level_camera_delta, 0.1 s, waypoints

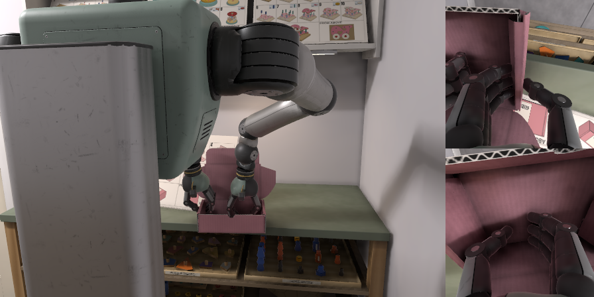R 61 485 1158, -5 99 13, -99 -6 9, 24, tips 0 -21 145, 23 21 147, 0 21 147, -23 21 147. L -80 464 1167, 16 97 20, -98 14 11, 12, tips 0 12 141, 23 -20 147, 0 -17 146, -23 -15 145. Base. Camera 508, 0 21 98, 100 2 0

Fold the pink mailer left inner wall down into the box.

R499510498500499502505t500494502i500504502m500501500r500500500 L502504496498501501488t500501500i500501500m500501500r500501500 B500500500
